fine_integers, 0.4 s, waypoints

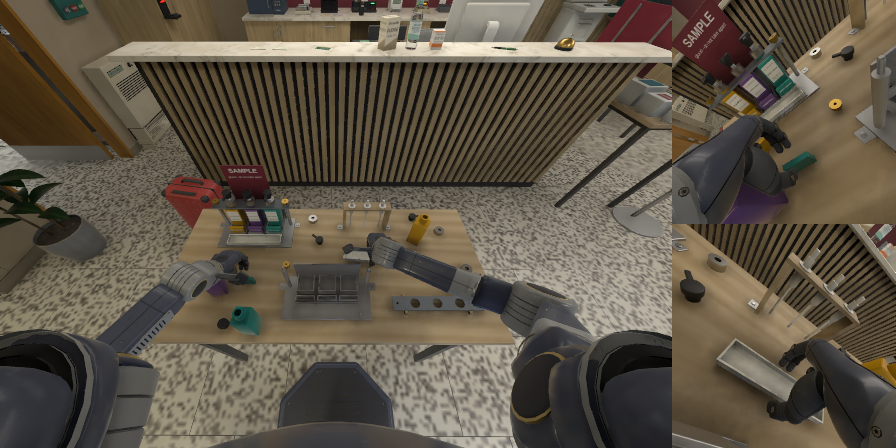R 517 -126 21, 0 0 -100, 100 -8 0, 55, tips 15 12 124, 24 81 125, 6 82 125, -10 40 66, -22 39 60. L 419 302 65, 0 0 -100, -100 4 0, 32, tips 15 -23 124, 23 -70 125, 6 -70 125, -10 -40 66, -22 -39 60. Base. Head 0 52. Camera 108 1 724, 61 0 -79, 0 -100 0
51673,-12601,2077,23039,21280,4,5463,1524,1193,12432,2379,8127,12544,634,8185,12543,-971,3985,6609,-2152,3947,5954,41909,30192,6519,21812,-22599,44,3192,1499,-2323,12394,2332,-6992,12489,584,-7037,12487,-987,-4027,6618,-2161,-3929,6009,0,0,0,12,9071

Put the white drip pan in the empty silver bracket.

51671,-12565,1656,23037,21271,4,4081,1526,1848,12432,2378,7288,12546,649,7348,12545,-971,3989,6592,-2137,3949,5950,41906,30184,6553,21648,-22785,19,3233,1512,-2292,12399,2329,-7000,12487,581,-7052,12489,-996,-4033,6616,-2135,-3927,5976,25,-19,-3,8,9072
